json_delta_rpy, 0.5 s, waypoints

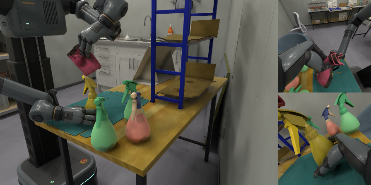R 509 -29 40, 13 94 -31, 99 -11 10, 96, tips 17 -17 120, 29 109 122, 6 110 123, -18 109 119. L 488 -42 302, -52 0 -85, -18 98 11, 3, tips 23 -27 124, 24 -48 124, 6 -44 123, -12 -44 119. Base. Camera 1148 -534 413, -58 75 -34, 79 61 -1

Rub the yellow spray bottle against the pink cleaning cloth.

{"right": {"position": {"x": -1.6, "y": -0.8, "z": 0.9}, "rotation": {"roll": -1.6, "pitch": 4.7, "yaw": -0.6}, "thumb": {"thumb_x": -0.3, "thumb_y": 1.3, "thumb_z": 0.4}, "index": {"index_x": -0.2, "index_y": 1.5, "index_z": -2.7}, "middle": {"middle_x": 0.0, "middle_y": 0.1, "middle_z": -0.1}, "ring": {"ring_x": -0.4, "ring_y": 0.5, "ring_z": -0.2}}, "left": {"position": {"x": -0.2, "y": 0.2, "z": 0.2}, "rotation": {"roll": 0.0, "pitch": 0.0, "yaw": -0.1}, "grip": 0.00, "thumb": {"thumb_x": -4.8, "thumb_y": -18.1, "thumb_z": -5.4}, "index": {"index_x": -0.9, "index_y": 10.6, "index_z": -4.4}, "middle": {"middle_x": 0.0, "middle_y": 2.3, "middle_z": -1.6}, "ring": {"ring_x": 0.0, "ring_y": -1.6, "ring_z": 0.6}}, "base": {"forward": -0.1, "left": 0.0, "turn_left": 0.0}}
